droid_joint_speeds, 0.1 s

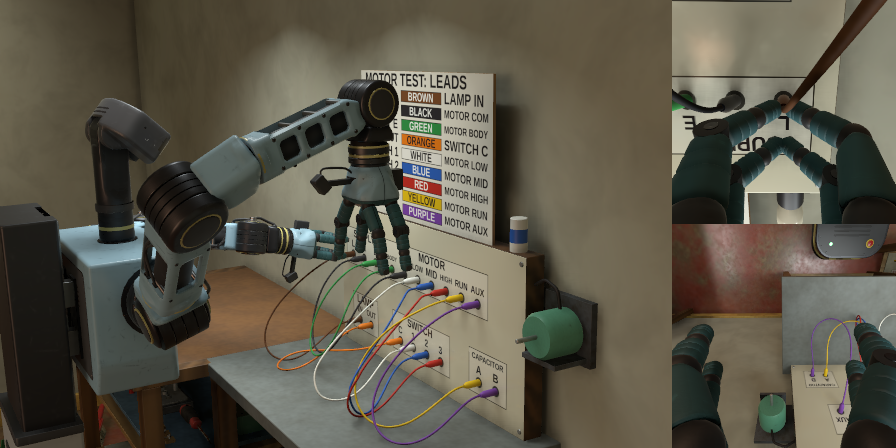R joints 18 136 4 93 -43 108 95, 316 -419 385, 0 0 -100, 0 100 0, 112, tips 19 -66 131, 19 66 131, -19 66 131, -19 -66 131. L joints 78 63 -79 125 12 -63 -11, 598 212 236, 98 0 -22, 1 100 0, 2, tips 19 8 130, 19 -9 130, -19 -6 130, -19 4 130. Torso joints 624. Base. Camera -304 -1501 691, 45 87 -20, 88 -47 -3

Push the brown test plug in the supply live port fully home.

[0.04, 0.00, -0.01, 0.02, 0.00, 0.01, 0.01, 0.00, 0.000, 0.000, 0.000, 0.000, 0.000, 0.000, 0.000, 0.000, 0.000, 0.000, 0.000, 0.000, -0.01, 0.12, 0.01, 0.20, -0.01, -0.08, 0.03, 1.00, 0.000, 0.100, 0.040, 0.000, -0.140, 0.050, 0.000, -0.150, 0.060, 0.000, 0.149, 0.059, 0.000, 0.000, 0.000, 0.00]
